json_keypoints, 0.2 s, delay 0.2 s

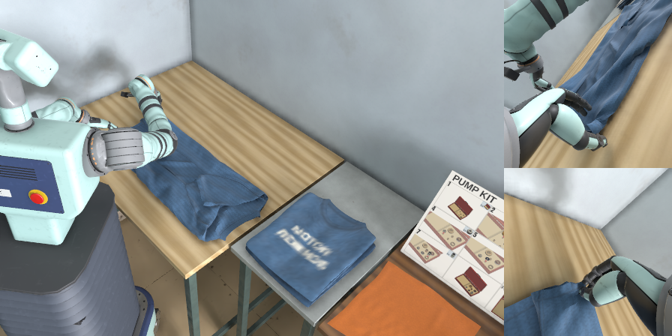R 655 -129 59, 3 0 -100, 98 -17 3, 0, tips 13 37 102, 17 47 104, 3 46 103. L 473 7 33, 6 -12 -99, -50 85 -13, 48, tips 13 -9 105, 18 -70 106, 3 -69 105. Base. Camera -775 -631 1174, 72 5 -69, 11 -99 5
{"right": {"points": [651.6, -128.9, 178.8, 645.6, -127.2, 58.5, 665.3, -130.6, 59.2], "thumb": [13.2, 37.2, 101.9], "index": [17.4, 47.4, 104.4], "middle": [3.3, 45.6, 103.1]}, "left": {"points": [464.9, 21.6, 152.2, 455.6, 36.7, 28.7, 489.8, -21.7, 37.9], "thumb": [12.6, -8.8, 104.7], "index": [17.6, -70.4, 105.6], "middle": [3.2, -69.0, 105.5]}, "base": [0.0, 0.0, 0.000]}

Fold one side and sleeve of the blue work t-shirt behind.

{"right": {"points": [651.6, -128.9, 178.8, 645.6, -127.2, 58.6, 665.3, -130.6, 59.2], "thumb": [14.6, 48.5, 96.6], "index": [16.6, 37.0, 100.2], "middle": [3.8, 44.1, 102.2]}, "left": {"points": [465.2, 19.0, 148.8, 455.6, 35.8, 25.4, 491.4, -23.1, 34.1], "thumb": [12.5, -8.5, 104.6], "index": [17.7, -70.4, 105.6], "middle": [3.2, -70.0, 105.5]}}
